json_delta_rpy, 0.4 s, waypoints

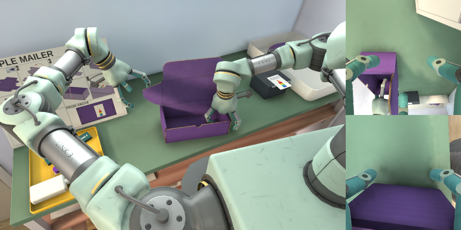R 466 -109 21, 9 -14 -99, -84 51 -15, 85, tips 0 -56 147, 48 28 147, -35 21 145. L 573 202 133, -3 -46 -89, 89 39 -24, 84, tips 0 50 147, 44 -25 146, -43 -25 147. Base. Camera -54 231 665, 67 -18 -73, -25 -97 0

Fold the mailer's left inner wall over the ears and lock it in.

{"right": {"position": {"x": -1.6, "y": 1.3, "z": -9.9}, "rotation": {"roll": -0.3, "pitch": 0.4, "yaw": 0.2}, "grip": 0.83, "thumb": {"thumb_x": 0.0, "thumb_y": 0.5, "thumb_z": -0.1}, "index": {"index_x": -0.3, "index_y": 0.2, "index_z": 0.0}, "middle": {"middle_x": -41.3, "middle_y": 26.3, "middle_z": -5.7}}, "left": {"position": {"x": 0.8, "y": 0.0, "z": 0.1}, "rotation": {"roll": 0.0, "pitch": 0.0, "yaw": 0.1}, "grip": 0.60, "thumb": {"thumb_x": 0.0, "thumb_y": -0.1, "thumb_z": 0.0}, "index": {"index_x": 0.6, "index_y": -0.9, "index_z": 0.7}, "middle": {"middle_x": -0.3, "middle_y": -0.2, "middle_z": 0.0}}, "base": {"forward": -0.4, "left": -0.2, "turn_left": 0.0}}
